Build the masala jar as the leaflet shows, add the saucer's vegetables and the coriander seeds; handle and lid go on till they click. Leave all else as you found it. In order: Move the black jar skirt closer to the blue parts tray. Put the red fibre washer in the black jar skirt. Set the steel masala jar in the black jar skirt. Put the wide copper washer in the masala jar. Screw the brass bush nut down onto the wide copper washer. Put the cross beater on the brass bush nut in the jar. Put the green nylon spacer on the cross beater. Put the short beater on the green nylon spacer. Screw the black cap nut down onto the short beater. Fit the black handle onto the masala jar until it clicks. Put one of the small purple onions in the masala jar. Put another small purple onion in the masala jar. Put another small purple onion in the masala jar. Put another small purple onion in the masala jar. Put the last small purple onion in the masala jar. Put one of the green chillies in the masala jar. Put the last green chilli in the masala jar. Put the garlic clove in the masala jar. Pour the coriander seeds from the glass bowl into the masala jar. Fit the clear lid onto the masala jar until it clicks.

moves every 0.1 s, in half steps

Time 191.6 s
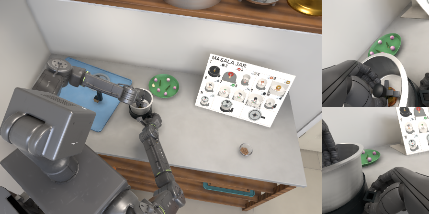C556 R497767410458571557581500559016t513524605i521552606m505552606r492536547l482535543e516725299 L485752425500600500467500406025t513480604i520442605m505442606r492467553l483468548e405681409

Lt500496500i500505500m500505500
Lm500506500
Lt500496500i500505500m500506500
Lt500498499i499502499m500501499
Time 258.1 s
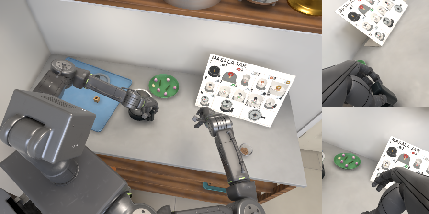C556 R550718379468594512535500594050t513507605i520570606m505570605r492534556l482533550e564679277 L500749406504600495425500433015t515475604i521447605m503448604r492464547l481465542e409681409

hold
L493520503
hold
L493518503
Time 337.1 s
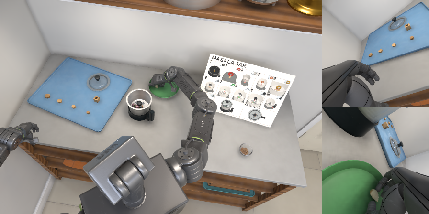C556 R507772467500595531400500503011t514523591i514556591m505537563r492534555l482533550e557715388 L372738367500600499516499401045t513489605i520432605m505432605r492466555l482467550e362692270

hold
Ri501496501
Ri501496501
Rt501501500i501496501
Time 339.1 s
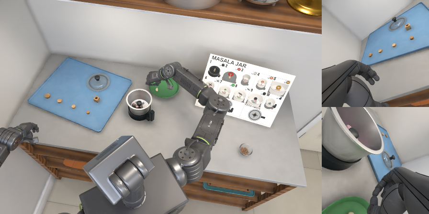C556 R501753454501596527400500504000t514532590i516544592m506536562r492534555l482533550e568706386 L372738367500600499516499401045t513489605i520432605m505432605r492466555l482467550e362692270

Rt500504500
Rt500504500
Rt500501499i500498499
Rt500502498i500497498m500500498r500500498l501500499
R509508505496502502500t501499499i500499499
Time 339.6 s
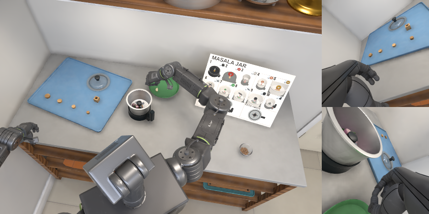C556 R500753454501597526400500504000t514534590i516543592m506537562r492534555l482533550e569706385 L372738368500600499516499401045t513489605i520432605m505432605r492466555l482467550e362692270

R519524515490506504500t500494501i499506500m500500499r500500499
R529536525485508507500t500489502i498513500m500500501r500500501l500500501
R536542529483510509500t500489500i498513500
R536544529482510510500
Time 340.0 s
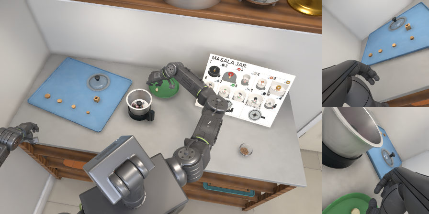C556 R503757456499598521400497507005t514527591i515551592m506537562r492534555l482533550e566708386 L372738367500600499516499401045t513489605i520432605m505432605r492466555l482467550e362692270

R536544529483510509500
R526534522487508507500
R516520512
hold
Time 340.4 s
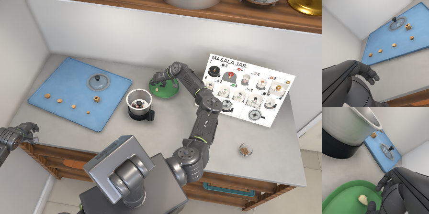C556 R508764461495599511401493512013t514522590i514557591m506537562r492534555l482533550e562711388 L372738368500600499516499401045t513489605i520432605m505432605r492466555l482467550e362692270

R503500500
hold
hold
R493518499502498504500
R487534496502496510500
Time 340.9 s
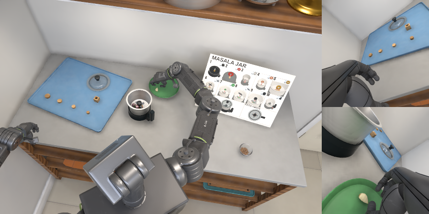C556 R508764461494599511401493512013t514522590i514557591m506537562r492534555l482533550e561712388 L372738367500600499516499401045t513489605i520432605m505432605r492466555l482467550e362692270

R487542496
R493538496
R497530497
R500524497
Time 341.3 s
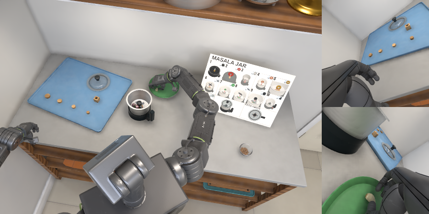C556 R506771461490599512401489511013t514522590i514557591m506537562r492534555l482533550e559715388 L372738368500600499516499401045t513489605i520432605m505432605r492466555l482467550e362692270

R501516499
hold
hold
hold
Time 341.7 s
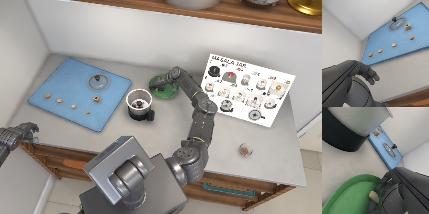C556 R507772461490599512401489511012t514522589i514557591m506537562r492534555l482533550e558716388 L372738367500600499516499401045t513489605i520432605m505432605r492466555l482467550e362692270

Rt500499501
hold
Rt500502501i500497500
R500502497t500504501i501495500
hold
R500500497t500503501i500495500
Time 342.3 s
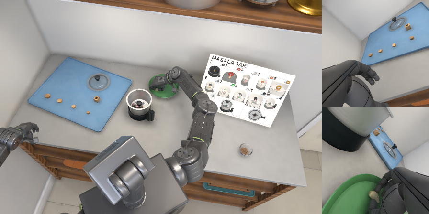C556 R507772461490599512401489511007t514525590i515553592m506537562r492534555l482533550e558716388 L372738367500600499516499401045t513489605i520432605m505432605r492466555l482467550e362692270

Rt500502501i500495500
Ri500495500
Rt500498500i500499499
R500502497t501501499i501497498m500500498r500500498l500500498
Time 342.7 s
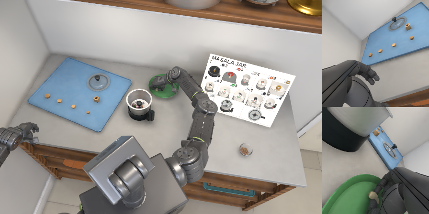C556 R506772461490599512401489511005t514526590i515550592m506537562r492534555l482533550e558716388 L372738367500600499516499401045t513489605i520432605m505432605r492466555l482467550e362692270

Rt501502498m500500497
Rt501504499i501496499r500500497
R500500497m500500497l501500498
Rm500500497r500500498
